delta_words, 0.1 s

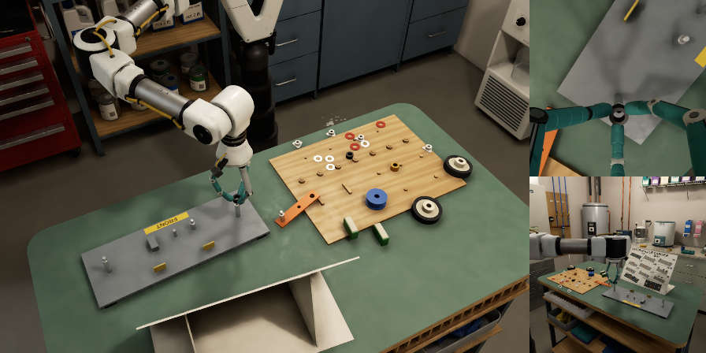R -91 975 843, -2 100 0, -56 -1 83, 16, tips 0 -14 199, 13 8 199, -13 7 199. Base. Camera 1066, -2 73 68, 100 2 0

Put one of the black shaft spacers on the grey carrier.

R down 10 tipaway 0 close 15t500507498i486493495m511494496 B500500500
